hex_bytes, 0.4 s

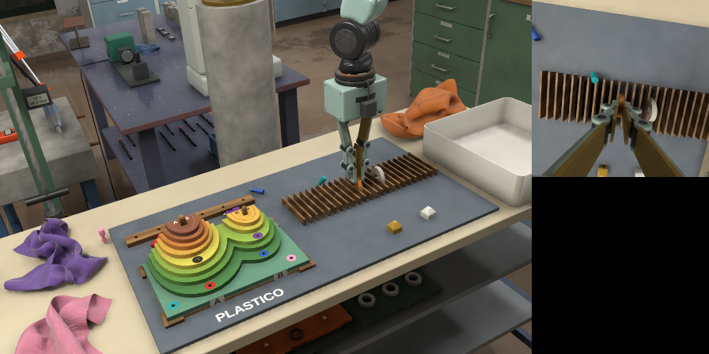R 161 682 1118, 0 100 0, 89 0 45, 9. Camera 751, -5 52 85, 100 9 0

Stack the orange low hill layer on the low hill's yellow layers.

8007F977280B80D80EFF8
